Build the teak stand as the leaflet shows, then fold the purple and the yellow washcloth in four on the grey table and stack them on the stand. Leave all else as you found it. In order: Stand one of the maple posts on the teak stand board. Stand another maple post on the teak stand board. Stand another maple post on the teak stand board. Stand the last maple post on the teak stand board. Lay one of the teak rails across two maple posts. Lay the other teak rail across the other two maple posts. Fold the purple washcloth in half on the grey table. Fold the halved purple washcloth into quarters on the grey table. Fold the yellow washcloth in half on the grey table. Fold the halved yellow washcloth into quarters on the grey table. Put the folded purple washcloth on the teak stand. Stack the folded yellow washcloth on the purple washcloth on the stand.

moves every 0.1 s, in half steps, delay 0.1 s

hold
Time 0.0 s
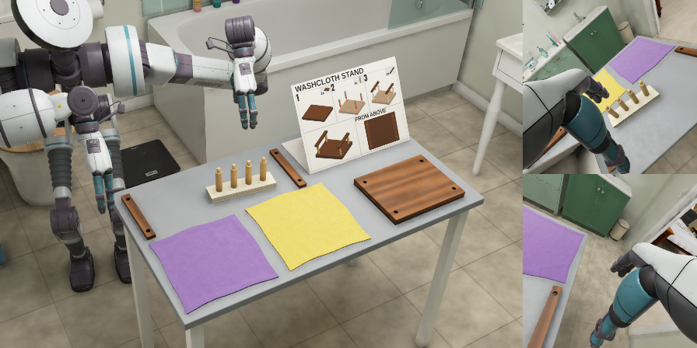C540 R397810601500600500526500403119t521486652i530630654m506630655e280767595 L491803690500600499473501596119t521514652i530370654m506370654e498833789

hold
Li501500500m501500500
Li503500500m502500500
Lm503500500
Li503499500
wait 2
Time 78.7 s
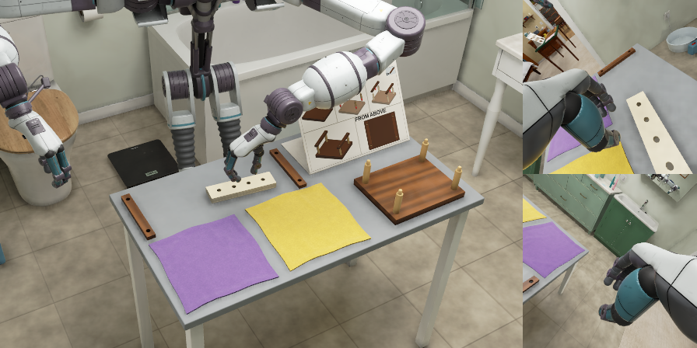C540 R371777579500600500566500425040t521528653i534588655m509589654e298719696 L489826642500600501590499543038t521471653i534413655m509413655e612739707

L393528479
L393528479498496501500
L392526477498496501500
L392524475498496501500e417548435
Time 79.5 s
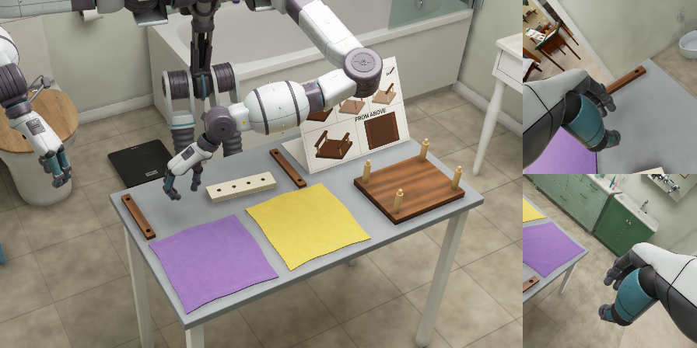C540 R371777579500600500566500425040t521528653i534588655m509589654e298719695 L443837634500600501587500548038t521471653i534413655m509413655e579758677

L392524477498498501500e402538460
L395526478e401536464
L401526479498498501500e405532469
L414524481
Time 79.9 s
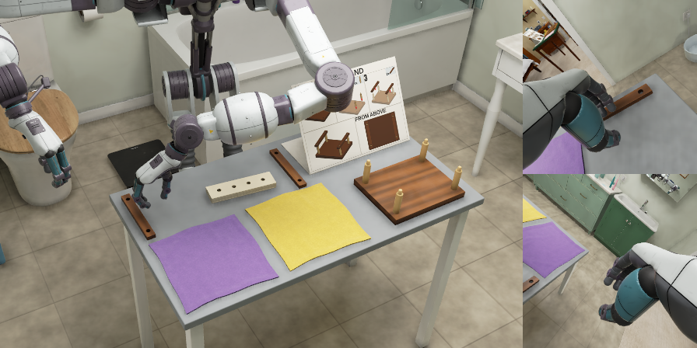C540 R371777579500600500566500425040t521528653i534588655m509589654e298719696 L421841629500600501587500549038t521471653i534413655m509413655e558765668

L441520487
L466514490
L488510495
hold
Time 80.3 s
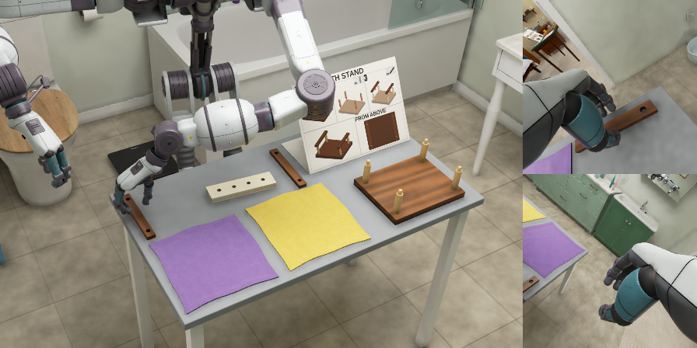C540 R371777579500600500566500425040t521528653i534588655m509589654e297719696 L409845627500600501587500550038t521471653i534413655m509413655e544769665

hold
hold
L494508508
L487516514499502498500
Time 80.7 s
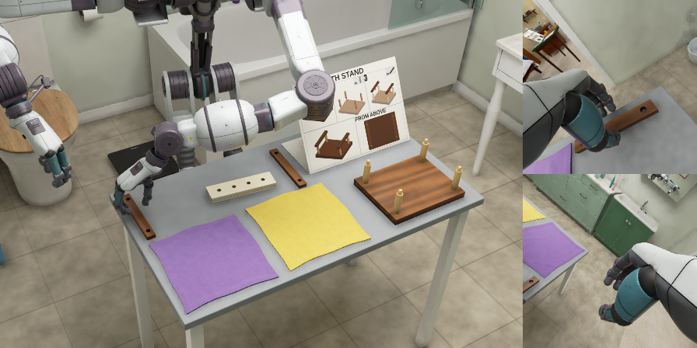C540 R372777579500600500566500425040t521528653i534588655m509589654e298719696 L409845627499600500587500550038t521471653i534413655m509413655e544770665

L489524511
L495526503
L499528502
L501524502
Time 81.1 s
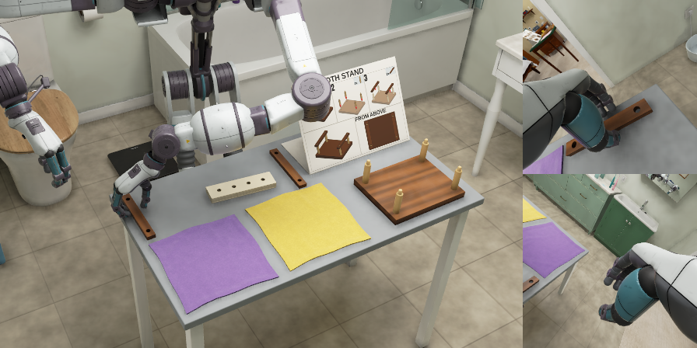C540 R371777579500600500566500425040t521528653i534588655m509589654e297719696 L407850629500600500587500549038t521471653i534413655m509413655e542773665

L500514500
L502508499t500499500i500501500m500502500
Lt500495500i500504500m500505500
hold
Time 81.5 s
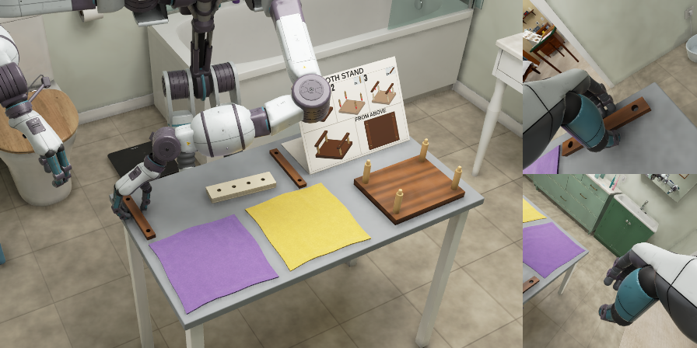C540 R372777580500600500566500425040t521528653i534588655m509589654e298719696 L407851629500600500587500549037t521471653i534413654m509414654e542775666

Li500504500m500505500
Lt500495500i500505500m500505500
Li500505500m500505500
Lt500496500i500505500m500505500
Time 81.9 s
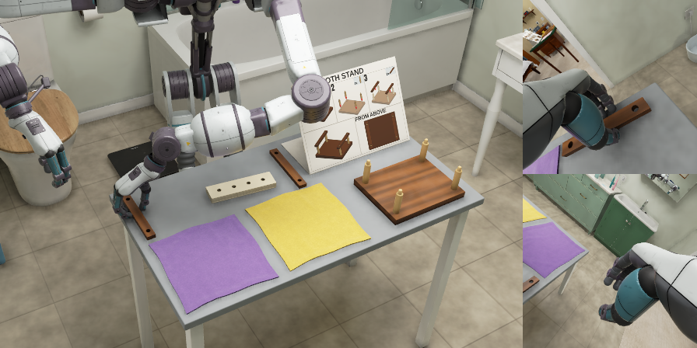C540 R371777579500600500566500425040t521528653i534588655m509589654e297719696 L407851629499600500587500549029t521467653i534415655m509421655e542775666

Lt500501500i500506500m500499500
Li500506500
Li500506500
Li500507500
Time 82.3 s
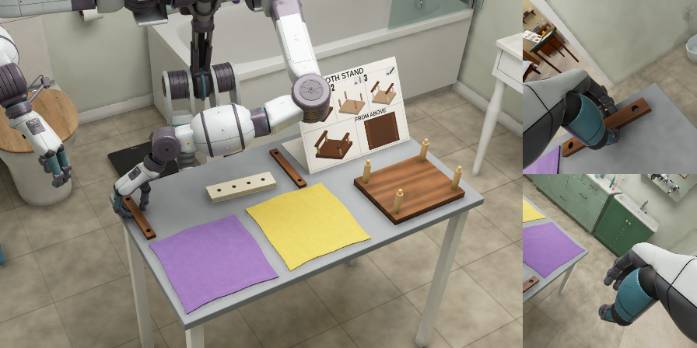C540 R371777579500600500566500425040t521528653i534588655m509589654e298719696 L407851629499600500587501549027t521468653i534420655m509420655e541775666

Li500508499
Lt500496499i499504498m500502499
Lt501488497i499506497m500505498
Lt502481496i498508497m499508497
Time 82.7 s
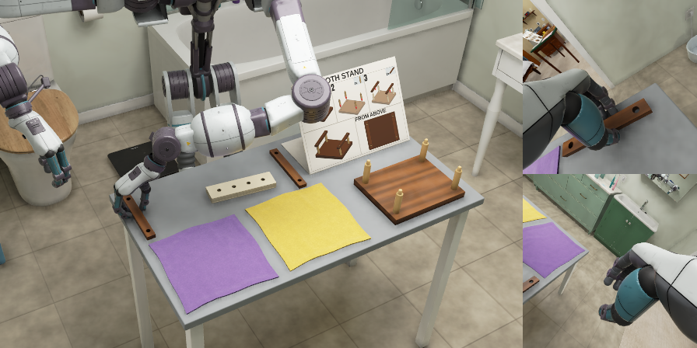C540 R371777580500600500566500425040t521528653i534588655m509589654e297719696 L407851629499600500587501549026t521468653i534423655m509421654e542775666

Lt502481495i498510497m499507497
hold
Lm500507497
Lt502483496
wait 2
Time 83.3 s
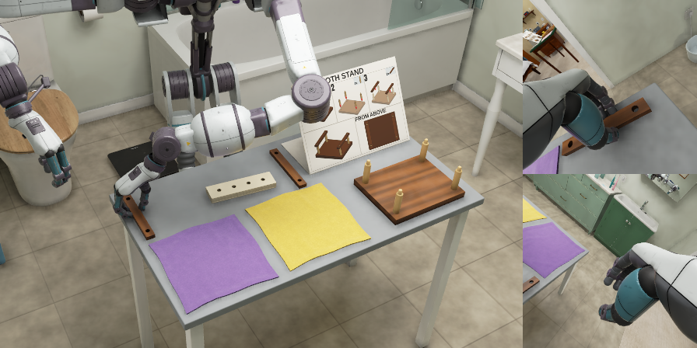C540 R371777580500600500566500425040t521528653i534588655m509589654e297719696 L407851629499600500587501549022t521465653i534423655m509422654e542775666

L504494499e500488494
L506480498
L519474501
L537478509
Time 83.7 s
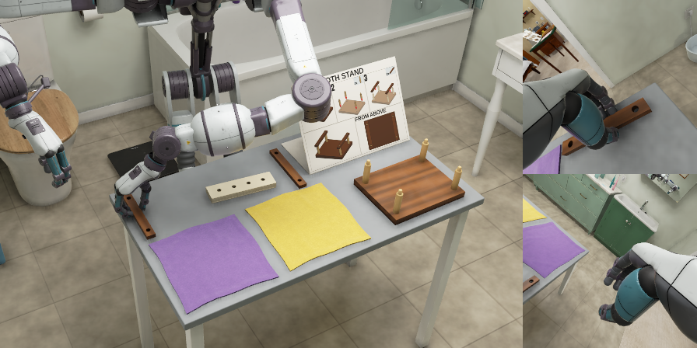C540 R371777579500600500566500425040t521528653i534588655m509589654e297719696 L408850629500600500587500549022t521465653i534423655m509422654e542773666

L566482516
L590480520e587476524
L607480521e601468531
L610478525e603466537
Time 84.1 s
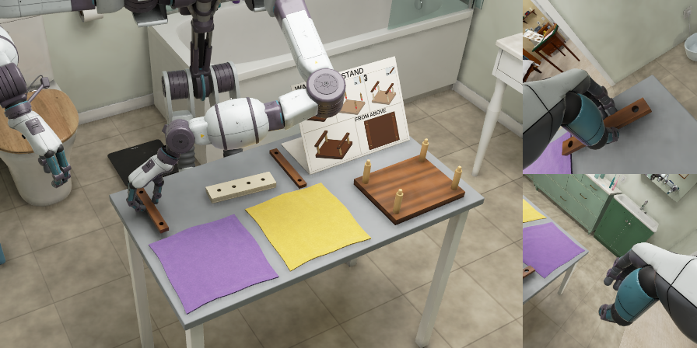C540 R371777579500600500566500425040t521528653i534588655m509589654e297719696 L420845632500600500587500549022t521465653i534423655m509422654e555770669

L611480527e603466543
L612480524e600462548
L611480522e597458553
L611480522e594456558
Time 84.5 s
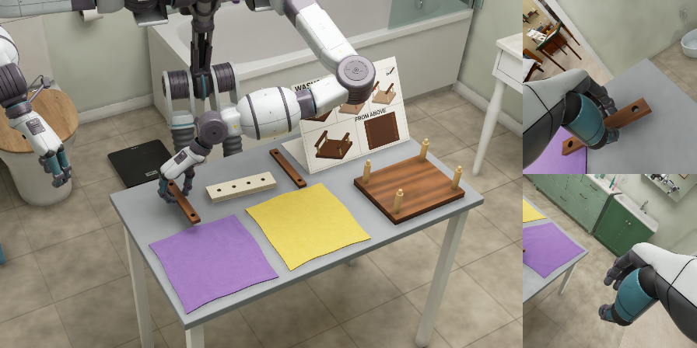C540 R371777579500600500566500425040t521528653i534588655m509589654e297719696 L444841636500600499587500549022t521465653i534423655m509422654e576763678

L611478522502502499500e591454561
L612478524e588452566
L611476522e583448569
L611474520e577444573
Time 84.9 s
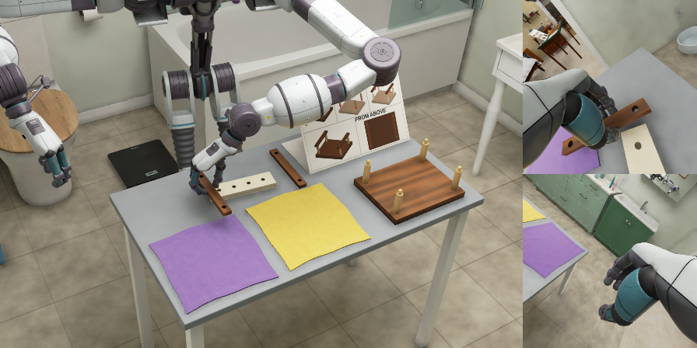C540 R372777579500600500566500425040t521528653i534588655m509589654e297719696 L467837641500600499587500548022t521465653i534423655m509422654e596754691

L611474520e572444576
L611474522e567446581
L611470520e564446584
L611470520e558446586
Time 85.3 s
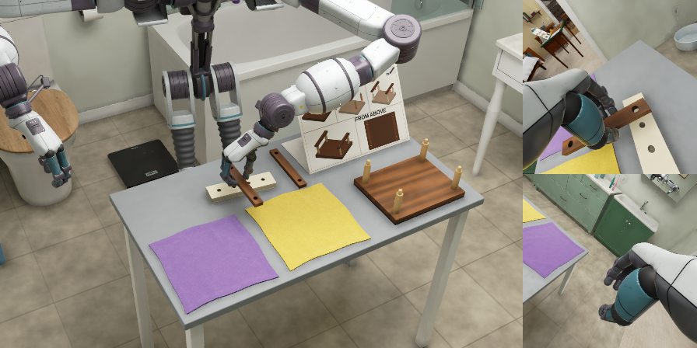C540 R371777579500600500566500425040t521528653i534588655m509589654e297719696 L490831645500600500588500548022t521465653i534423655m509422654e611743707

L609470521e550454588
L608468519e546456593
L610470518500500500500e540462595
L613470520e534470597
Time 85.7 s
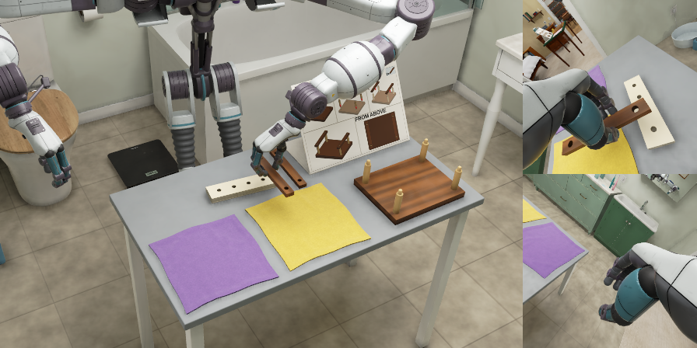C540 R372777579500600500566500425040t521528653i534588655m509589654e297719696 L513825650500600500588500548022t521465653i534423655m509422654e622734727

L611474522e528480596
L613472520502500499500e521482594
L613478520e515486589
L613482522e512490586
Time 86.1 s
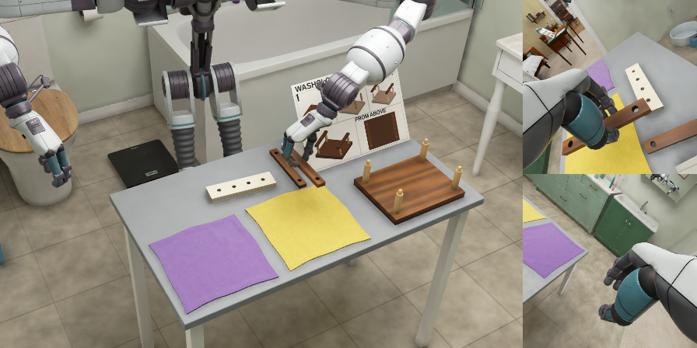C540 R372777579500600500566500425040t521528653i534588655m509589654e297719696 L536819654500600499588500548022t521465653i534423655m509422654e629728748

L614486524502502499500e509494580
L614488524e505496575
L613490522e503492567
L614494524
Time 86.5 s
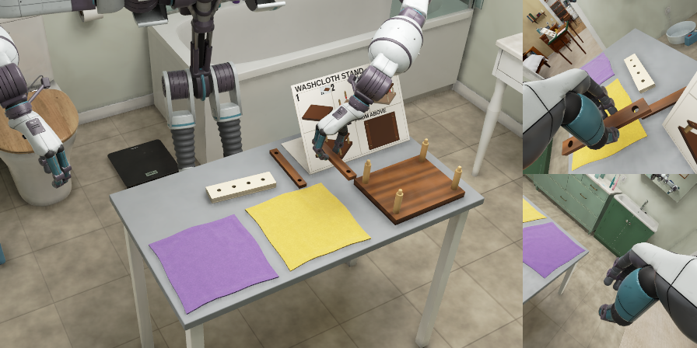C540 R372777579500600500566500425040t521528653i534588655m509589654e297719696 L559816658500600499588500548022t521465653i534423655m509422654e631727765

L614498525
L614498525500500500500
L612502526
L612502526
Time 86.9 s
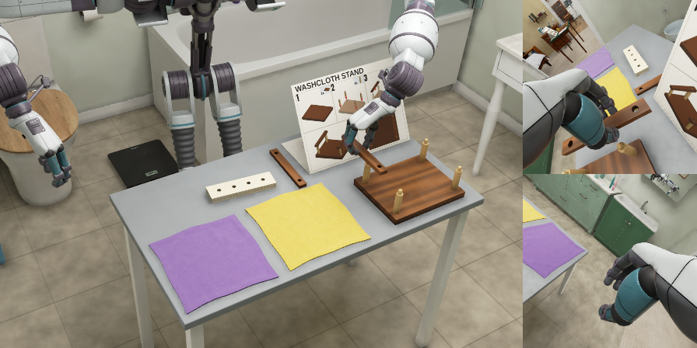C540 R371777579500600500566500425040t521528653i534588655m509589654e297719696 L583815663500600499588501548022t521465653i534423655m509422654e630727778

L612502526e497492528
L612504526
L612506526
L611512528m499508497
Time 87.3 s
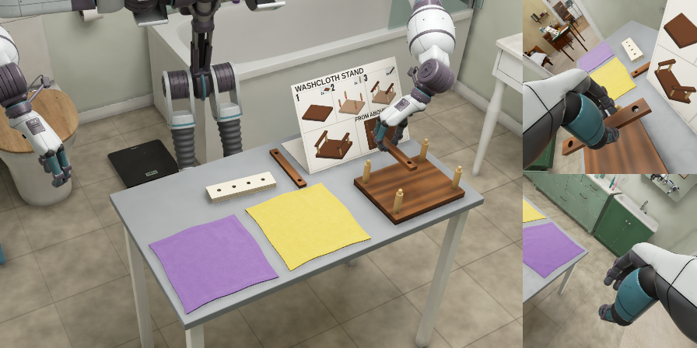C540 R371777579500600500566500425040t521528653i534588655m509589654e297719696 L607815668499600499588501548022t521465653i534423655m509422654e630726784

L612508526
L611508527
L606510524
L597514522
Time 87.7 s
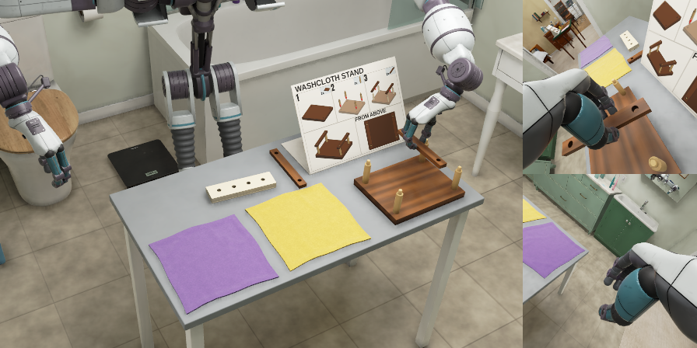C540 R372777579500600500566500425040t521528653i534588655m509589654e297719696 L630817674499600500588501548022t521466653i534423655m509422654e630727785

L573514516e502498483
L548512510
L524506504
hold
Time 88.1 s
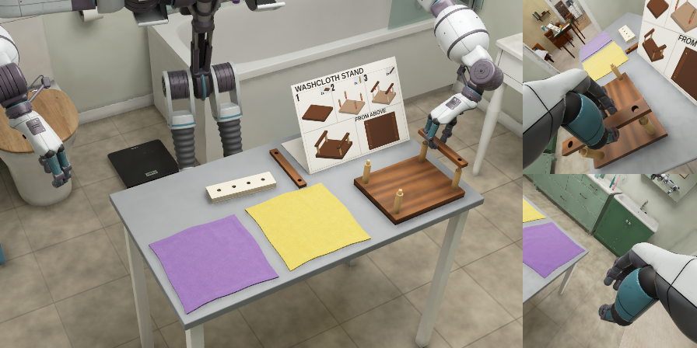C540 R372777579500600500566500425040t521528653i534588655m509589654e297719696 L646820678499600500588501548022t521466653i534423655m509422654e630727782

L500498500499500498500
hold
L500500500
L500506500
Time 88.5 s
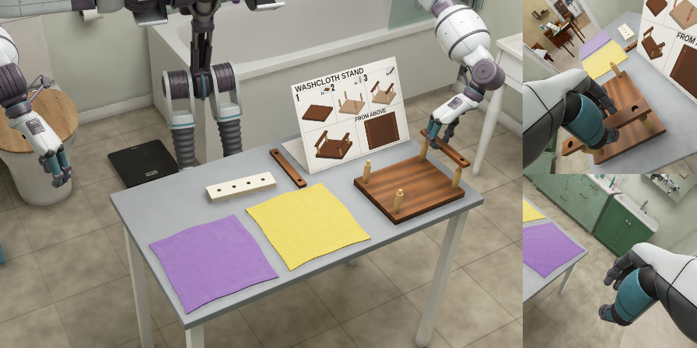C540 R371777579500600500566500425040t521528653i534588655m509589654e297719696 L647820678500600500588500548022t521466653i534423655m509422654e630727782

L498510501500498500500
L498510501
L498510501
L500510500
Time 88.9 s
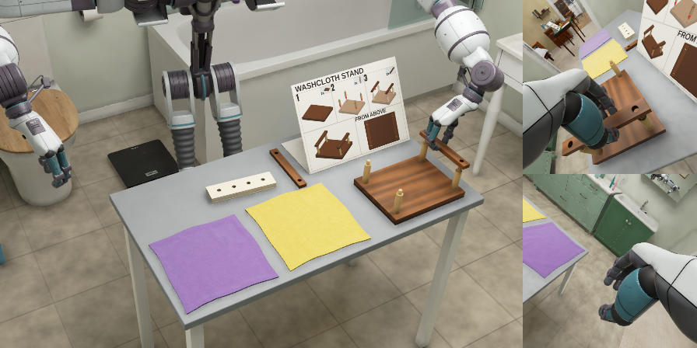C540 R372777579500600500566500425040t521528653i534588655m509589654e298719696 L647822678500600500588500548022t521466653i534423655m509422654e630727782

L500510500
L500510500
L500512500
L500512500
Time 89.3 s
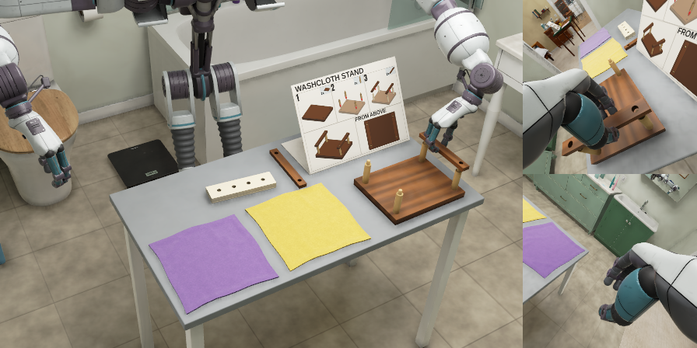C540 R371777579500600500566500425040t521528653i534588655m509589654e297719696 L647824678500600500588500548022t521466653i534423655m509422654e630728781

L500510500
L501510502i499509498
L501512502
L500512500
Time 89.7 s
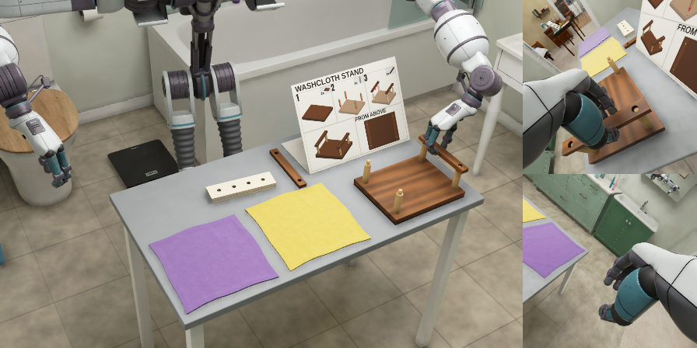C540 R371777579500600500566500425040t521528653i534588655m509589654e297719696 L647827678500600500588500548022t521466653i534423655m509422654e630729781

L500510500
L500508500
hold
L500500500
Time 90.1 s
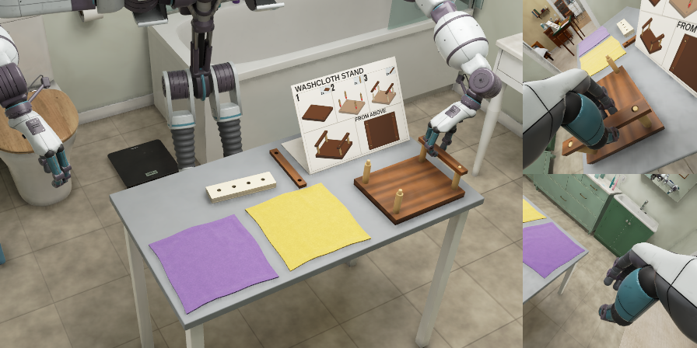C540 R371777579500600500566500425040t521528653i534588655m509589654e298719696 L647828678500600500588500548022t521465653i534423655m509422654e630729780

hold
hold
hold
hold
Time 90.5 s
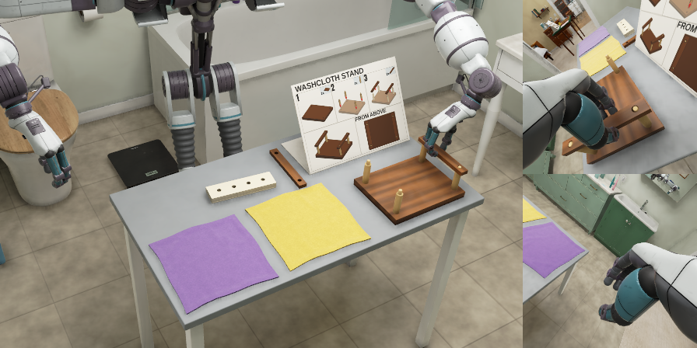C540 R371777579500600500566500425040t521528653i534588655m509589654e298719696 L647828678500600500588500548022t521466653i534423655m509422654e630729780

hold
R515502509t500501500m500501500 Lt501489498i499505499m500505498
R534506520i500499500m500499500 L502498499t500498500i500501500m500501500
R559516534500496500500 L502486501t500501500i500499500m500499500
R576526546500492500500 L501470502
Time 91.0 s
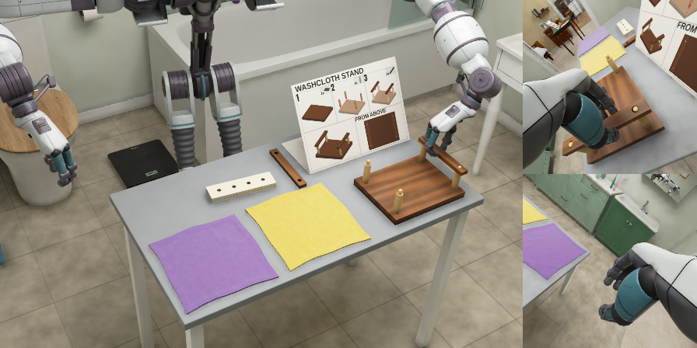C540 R376778582500600500566500425039t521529653i534587655m509589654e297719696 L647828678500600500588500548024t520467653i534422655m509422654e630729780

R587534554500488500500 L498458501t500500499i500499500m500499500
R590536557500484500500 L498452499500498500500t500501500i500499500m500499500
R592538556500480500500 L500440500500490500500t500504500i500495500m500496500
R593538556499478498500 L505428503500480500500t501507500i500490499m500492500
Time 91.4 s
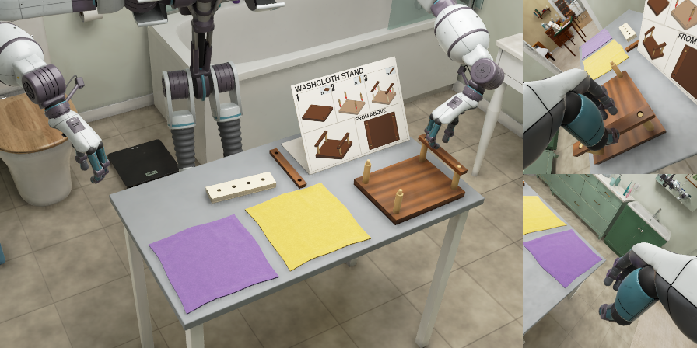C540 R394785593499600500573500432038t521529653i534587655m509588654e298720693 L647819678500600500587500550027t520468653i534421655m509420654e630727783

R593538556501478498500 L506424509501470502500t501505500
R592538558502476499500 L509428512501466502500t501502500m500495500
R593538556500474500500 L509434510500464500500i500499500
R593540554500472500500 L508438506500462500500t500499500
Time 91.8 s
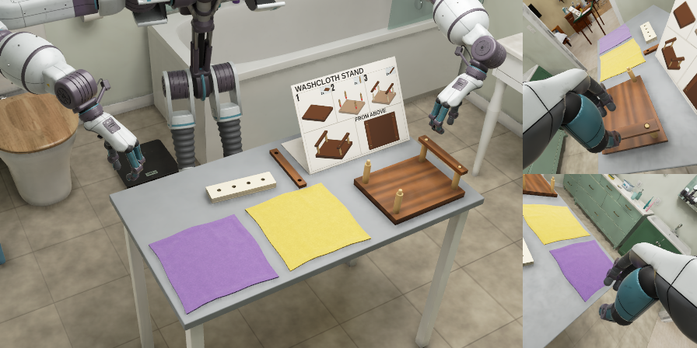C540 R414793605500600500584500445038t521529653i534587655m509588654e301725686 L649803680500600500574500567041t521473653i534411654m509412654e628725793

R593540554500472500500e531536446 L503440503500462500500
R593538554502472499500 L501442502500464500500
R593536554501470498500 L498444499500464500500
R593538556501470498500 L497442497498462501500
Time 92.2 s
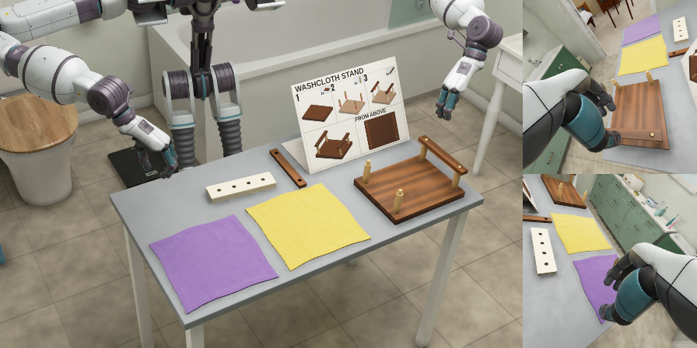C540 R434802616499600500593501464038t521529653i534587655m509588654e307733675 L649791680501600501553499585040t521472653i534412655m509412654e626723803

R595536553500470500500 L494442493498462501500
R596534551500470500500 L489442489500464500500
R596534551500468500500 L480444478500464500500e496502516
R596534551500468500500e570552438 L469452469500464500500e498506507
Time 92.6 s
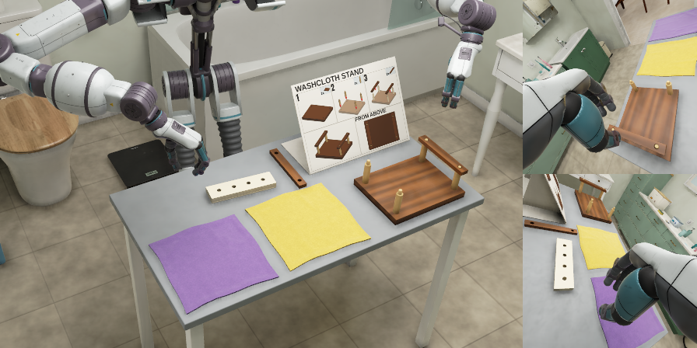C540 R454809627499600500599501485038t521529653i534587655m509588654e318745662 L648778679500600501528499596040t521472653i534412655m509412654e624722810

R597532553499470498500e577550440 L458474459500470500500
R597530553499472498500e582548443 L455494454498476501500
R593540556502472499500 L462524465500486500500
R594534551500472500500 L477524477
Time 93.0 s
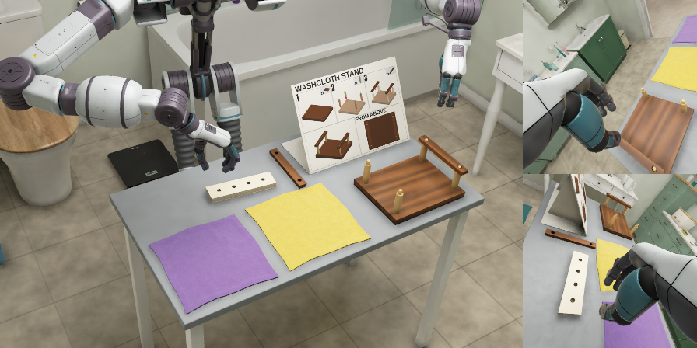C540 R474817638499600500600501507038t521529653i534587655m509588654e335756649 L639774670500600500508500600040t521472653i534412655m509412654e624722809

R595534553500472500500 L491518490
R595536555499474498500
R593538556499476498500e598546466
R591540554499478498500e601542469
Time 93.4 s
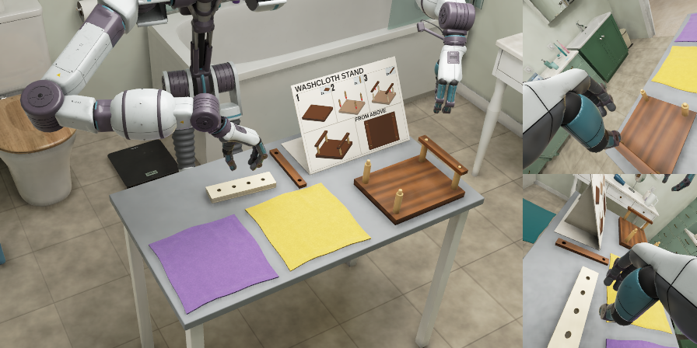C540 R494824649500600500596500526038t521529653i534587655m509588654e355767640 L637777668501600500507500600040t521472653i534412655m509412654e625722807

R591540554500478500500e603542477
R591540554500480500500e606544484
R593538554499484498500e605540489
R592544556499488498500
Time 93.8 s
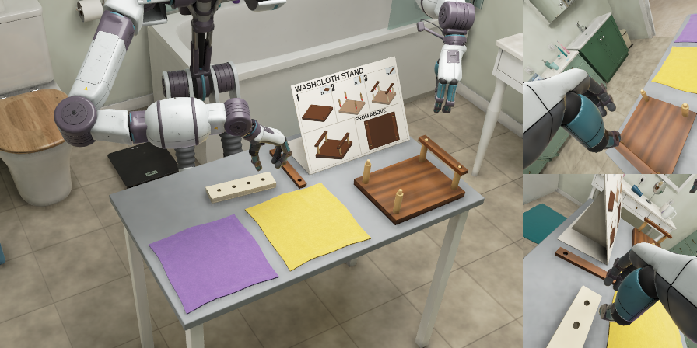C540 R514833661499600500591501541038t521529653i534587655m509588654e377776634 L637777668501600500507500600040t521472653i534412655m509412654e625722807

R586540552499492498500
R579538547
R559532534
R537524523
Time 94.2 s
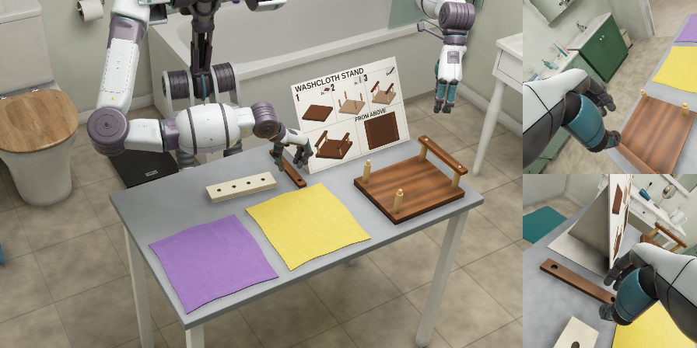C540 R531841671499600500589501545038t521529653i534587655m509588654e398785634 L637777668501600500507500600040t521472653i534412655m509412654e625723807

R517514510
hold
hold
hold
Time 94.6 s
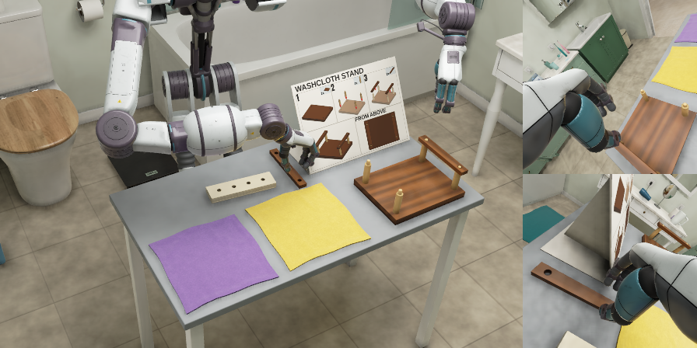C540 R535844673500600500589500545038t521529653i534587655m509588654e403788636 L637777668501600500507500600040t521472653i534412655m509412654e625723807

R501514504
R502528506
R502536506
R503532503500498500500i500501500
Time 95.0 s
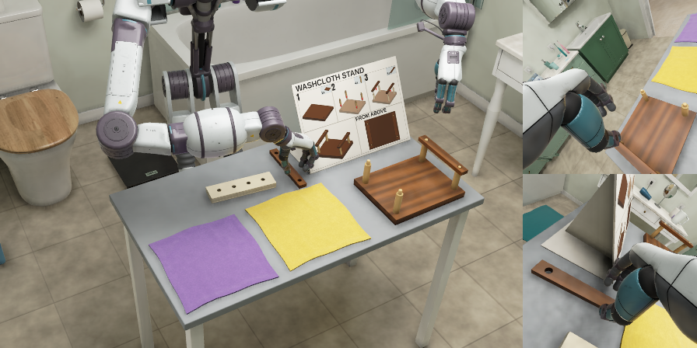C540 R535848674500600500589500545038t521529653i533586655m509588654e403789637 L637777668501600500507500600040t521472653i534412655m509412654e625723807

R501530502
R500526500
R500518500
Rt500502500i500499500m500499500
